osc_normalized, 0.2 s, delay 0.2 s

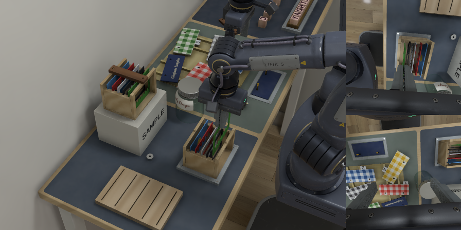R 377 4 254, 0 0 -100, 0 100 0, 110. L 315 253 187, 0 -5 -100, 100 1 0, 2. Base. Camera 54 1018 1027, 33 -62 -71, -89 -46 0

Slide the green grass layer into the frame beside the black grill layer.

[0.000, 0.000, 0.000, 0.000, 0.000, 0.000, -1.00, -0.006, 0.002, -0.044, -0.001, 0.001, -0.007, 0.94, 0.000, 0.000, 0.000]
